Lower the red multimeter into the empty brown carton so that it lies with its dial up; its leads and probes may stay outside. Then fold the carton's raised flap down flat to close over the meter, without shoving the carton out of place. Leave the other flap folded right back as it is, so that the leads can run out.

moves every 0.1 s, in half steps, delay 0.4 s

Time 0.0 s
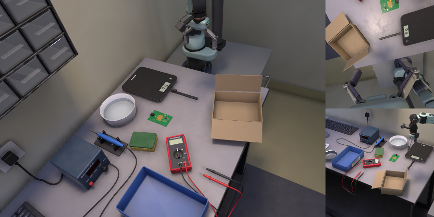C549 R511621424500600500414500551092e511579491

hold
R493508488498496500500
R482518469494490502500
R469534442488480503500
R458546420482474503500
R449554407480470503500
R447556403478468505500
R447558403478466505500
R447558403478466505500
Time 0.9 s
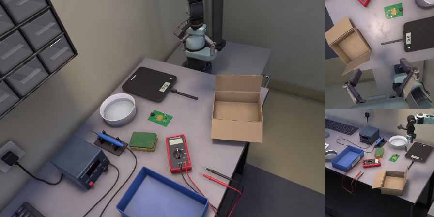C549 R506626415499600493409502542092e510580486

R445558401478468505500
R447556401476468503500
R447558401476468503500
R449560403478468503500
R455568406480472505500
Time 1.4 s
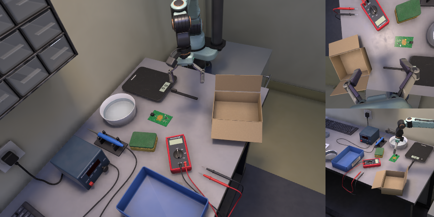C549 R494639392499597477401503516092e506587470

R463578412482476505500
R476576427488482503500
R485568447492490500500
R494546468496496500500
hold
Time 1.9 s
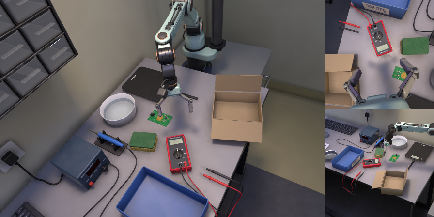C549 R483654371503593463400501493092e498602454

R500506496
hold
hold
R502516492
R501534486
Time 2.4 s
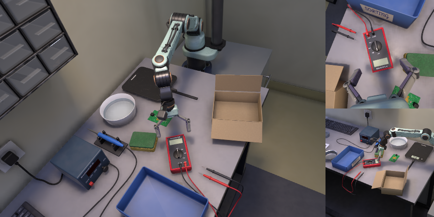C549 R481664363505591460401500488092e495610448

R503552478
R503556476
R505554476
R503544482
R501526488
hold
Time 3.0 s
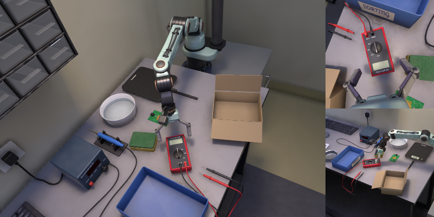C549 R482670361505591460401500488092e495616445

hold
R500500500500500500468
hold
hold
hold
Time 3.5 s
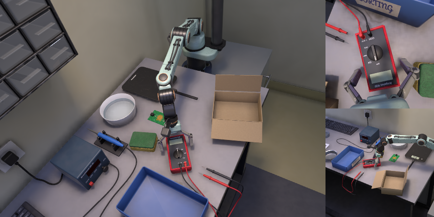C549 R482678357505591460401500488092e494621442

hold
hold
hold
hold
R500480500500494500500
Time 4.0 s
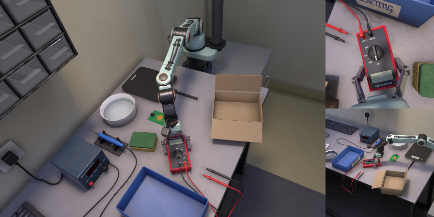C549 R482677357505591460401500488072e495621442

R500454502500488500500
R506422504500480500500
R513408509500474500500
R533410520498464500500
R550426533498456500500
R571452546500452500500
R581476554500452500500
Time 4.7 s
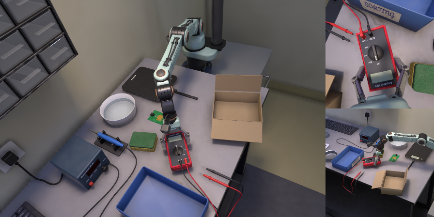C549 R483669358508592461402500479072e492620443

R587492557500454498500
R587498557500456498500
R587500557502456498500
R587502557500456500500
R585502558500456500500
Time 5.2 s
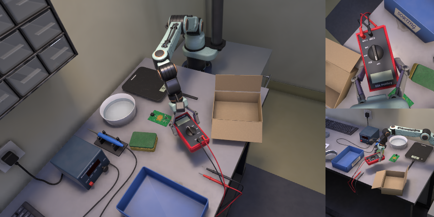C549 R496656367521591465415499447072e496607450

R585502560500456500500
R587500559500454500500
R583500556500456500500
R573500548500462500500
R554500537502472498500
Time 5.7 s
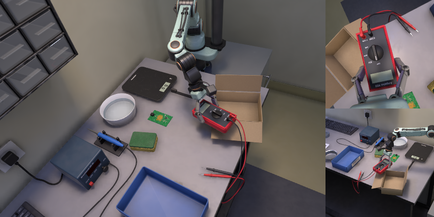C549 R517657380532591475439500421072e505598457

R531500522502484498500e516498503
hold
R502498502500498500500
hold
hold
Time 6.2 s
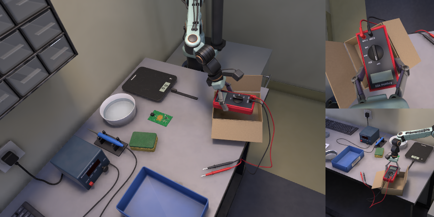C549 R533657391538591486464500407072e511594460

hold
hold
hold
hold
hold
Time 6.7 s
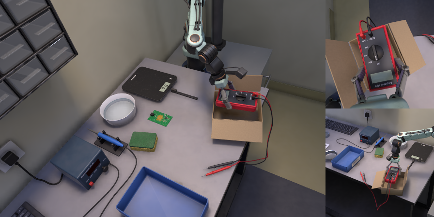C549 R534657392538591487466500406072e512594460

hold
hold
hold
hold
hold
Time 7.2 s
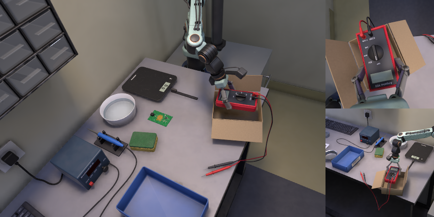C549 R534657392538591487466500406072e512594460

hold
hold
hold
hold
hold
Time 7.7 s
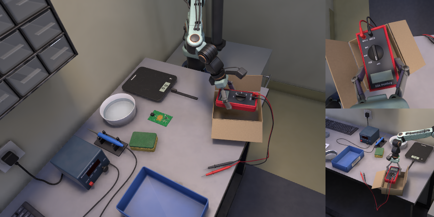C549 R534657392538591487466500406072e512594460

hold
hold
hold
hold
hold
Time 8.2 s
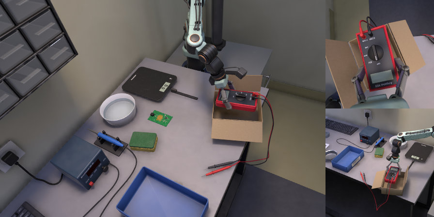C549 R534657392538591487466500406072e512594460

R502520500
R502542498
R502564498
R502570498
R502566500
R500556500
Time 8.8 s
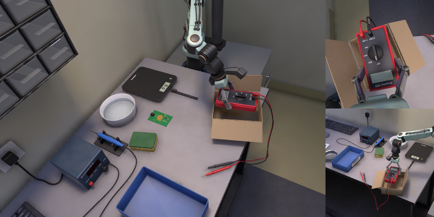C549 R534659392538591487466500406072e513595459

R500542500
R500534502
R498522502
hold
hold
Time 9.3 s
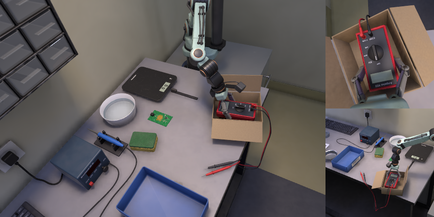C549 R535673391539591486466500406072e515599456

hold
hold
hold
hold
hold
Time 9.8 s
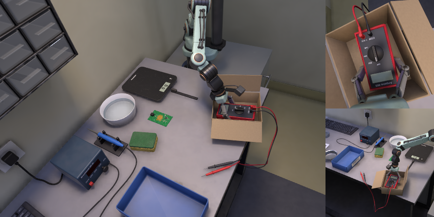C549 R535675391539591487466501406072e515599455

hold
hold
hold
hold
hold
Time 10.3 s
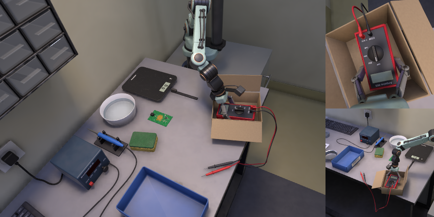C549 R535675391539591487466501406072e515599455

hold
R498512502500500500511
hold
hold
R502500500498500500500
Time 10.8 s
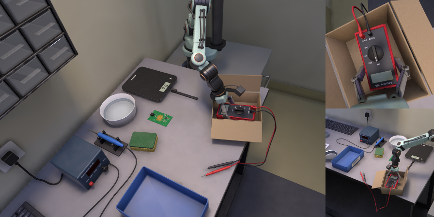C549 R535676391539591487466500406072e515599455

R502484498500500504500
R500460498503500510500
R500428500505498514476
R500400500505492520500
R502382506505486522460
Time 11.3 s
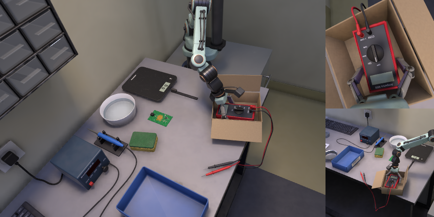C549 R534677392538591487466500406083e516599455

R505378516507482526460
R514392541507484526460
R526416571507486528468
R537448596507490528500
R544478610507496526500
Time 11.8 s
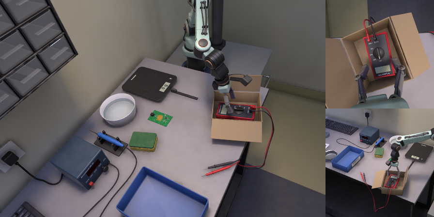C549 R535657392526596492471500404041e515595459

R540496604505498520500
R533502586503500516500
R521502557503500510500
R512502529
hold
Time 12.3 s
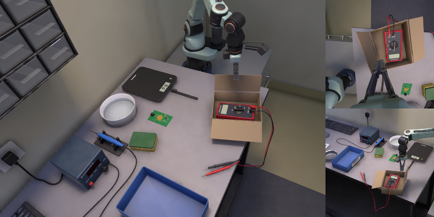C549 R542643410506600499479500402000e524586476

R500500502
hold
hold
R498522496
R497542490
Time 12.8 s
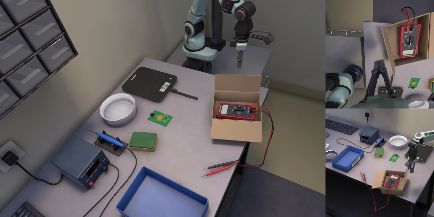C549 R545643420500600500479500402000e527583483

R494544470
R489530448
R486520435
R486518433
R487526437
R487536445
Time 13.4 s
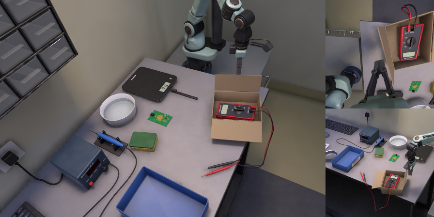C549 R544650416500600500479500402000e529586478

R492540460
R495540474
R497538484
R497534490
R500522496
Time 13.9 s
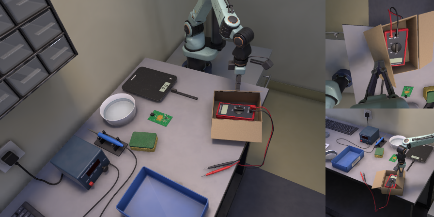C549 R541656402500600500479500402000e528593465

R500510498
hold
R500502500
hold
R500498500
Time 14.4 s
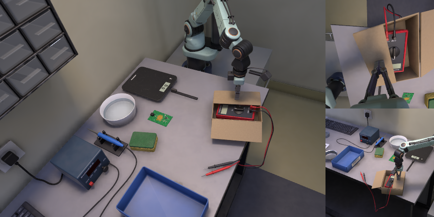C549 R541663400500600500479500402000e530596462

R500484500
R500464498500500500537
R500438496
R499420490500500500540
R497412486500500500540
R495414484500500500540
R495428486500500500540
R497448490500500500540
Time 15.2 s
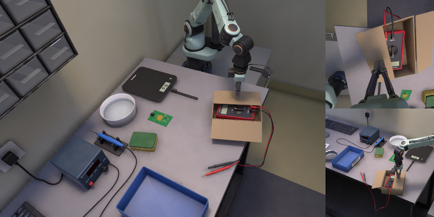C549 R541655399500600500480500402008e526595462

R498472494500500500529
hold
hold
R500500500
hold
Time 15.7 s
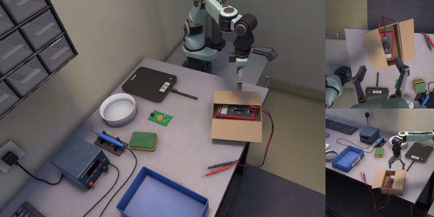C549 R540639396500600500479500402090e520597458

hold
hold
hold
hold
hold
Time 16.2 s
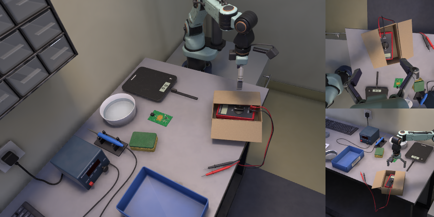C549 R540638396500600500479500402092e520597458

hold
hold
hold
hold
hold
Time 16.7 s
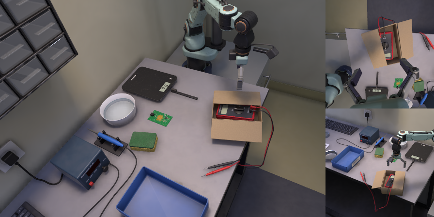C549 R540638396500600500480500402092e520597458

done
